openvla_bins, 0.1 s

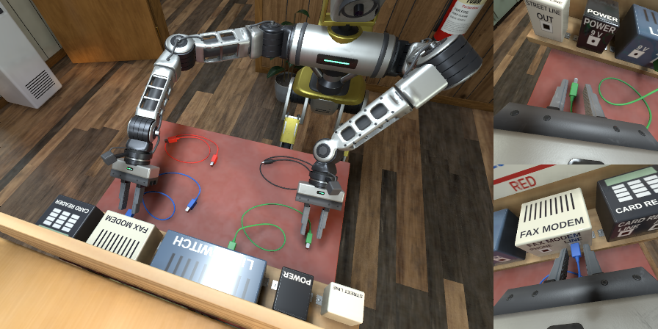R -313 113 705, -22 97 11, -95 -24 21, 29. L 166 171 679, -18 98 11, -96 -20 18, 30. Base. Camera 702, -4 -57 -82

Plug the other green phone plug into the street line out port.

129 117 122 128 128 128 67 128 132 131 128 128 128 69 128 128 128
